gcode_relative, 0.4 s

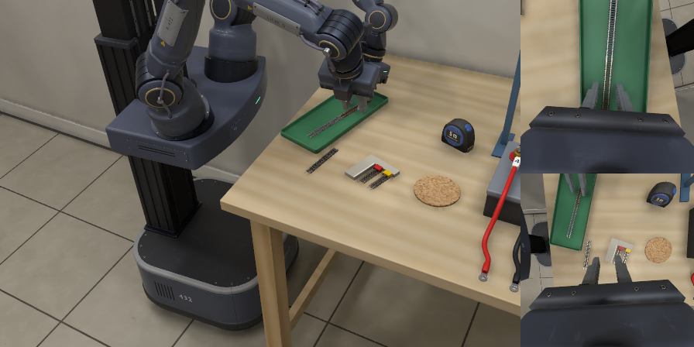R 531 -175 971, 2 37 -93, 100 -6 0, 28. L 458 75 801, -17 -34 -92, -91 43 0, 31. Camera 850 -1216 1714, -36 67 -65, 91 41 -8

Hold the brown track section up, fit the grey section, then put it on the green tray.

T2 G91 G1 X0.3 Y-0.2 Z59.1
